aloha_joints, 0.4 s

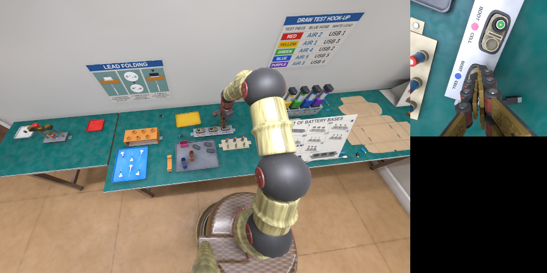R joints -6 31 32 79 0 38 67, 651 71 62, 0 0 -100, 86 50 0, 0. Torso joints 255. Base. Camera 42 193 931, 51 0 -86, 1 -100 0
[-0.113, 0.542, 0.563, 1.374, -0.006, 0.657, 1.162, 0.00, 0.255, 0.000, 0.000, 0.000]

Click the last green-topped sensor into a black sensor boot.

[-0.108, 0.471, 0.563, 1.425, 0.008, 0.676, 1.058, 0.11, 0.255, 0.000, 0.000, 0.000]
